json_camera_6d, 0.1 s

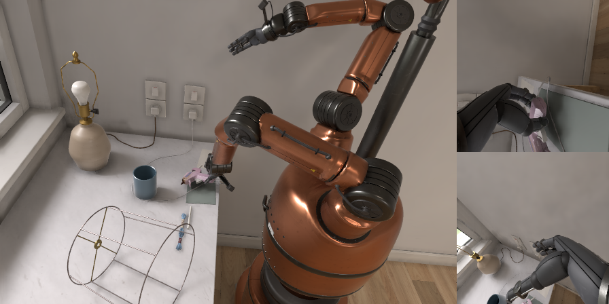R 19 -345 1125, -83 56 0, -20 -30 93, 81, tips 13 -10 103, 18 89 104, 3 90 105, -11 90 102. L -74 99 1279, -51 59 63, -37 51 -78, 24, tips 14 -20 104, 21 -57 105, 5 -57 105, -9 -36 47. Camera 1688, 12 -78 -62
{"right": {"position": [0.019, -0.345, 1.125], "rotation": [-0.518, -0.776, -0.360, -0.199, -0.300, 0.933], "gripper": 0.081, "thumb": [0.013, -0.010, 0.103], "index": [0.018, 0.089, 0.104], "middle": [0.003, 0.090, 0.105], "ring": [-0.011, 0.090, 0.102]}, "left": {"position": [-0.074, 0.099, 1.279], "rotation": [0.775, 0.630, 0.042, -0.373, 0.510, -0.776], "gripper": 0.024, "thumb": [0.014, -0.020, 0.104], "index": [0.021, -0.057, 0.105], "middle": [0.005, -0.057, 0.105], "ring": [-0.009, -0.036, 0.047]}}

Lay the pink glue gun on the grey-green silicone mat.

{"right": {"position": [0.018, -0.345, 1.124], "rotation": [-0.519, -0.775, -0.360, -0.199, -0.300, 0.933], "gripper": 0.081, "thumb": [0.013, -0.010, 0.103], "index": [0.018, 0.089, 0.104], "middle": [0.003, 0.090, 0.105], "ring": [-0.011, 0.090, 0.102]}, "left": {"position": [-0.063, 0.128, 1.282], "rotation": [0.781, 0.623, 0.042, -0.365, 0.510, -0.779], "gripper": 0.009, "thumb": [0.018, -0.053, 0.090], "index": [0.018, -0.039, 0.099], "middle": [0.004, -0.042, 0.098], "ring": [-0.009, -0.036, 0.047]}}
